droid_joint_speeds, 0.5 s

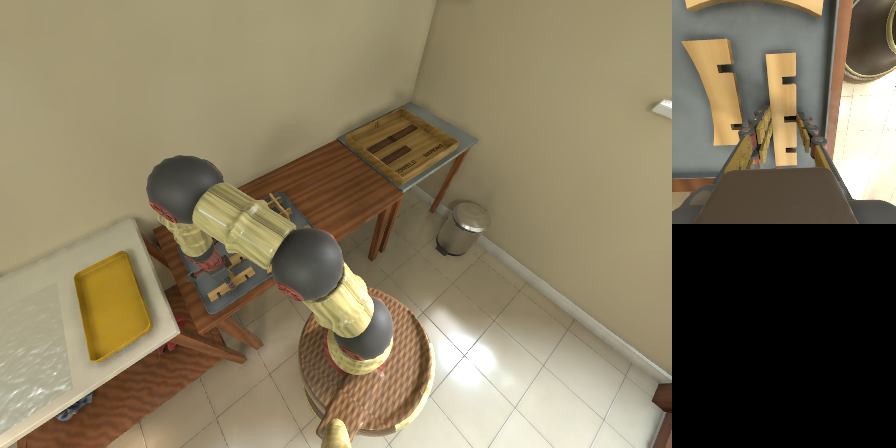R joints -7 31 33 93 0 23 115, 567 64 26, 1 0 -100, -95 30 -1, 40. Torso joints 235. Base. Camera 19 133 965, 32 -47 -82, -83 -56 1

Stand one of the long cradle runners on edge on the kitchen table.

[0.00, -0.02, -0.01, 0.01, 0.00, 0.02, 0.00, 0.78, 0.000, 0.000, 0.000, 0.000]
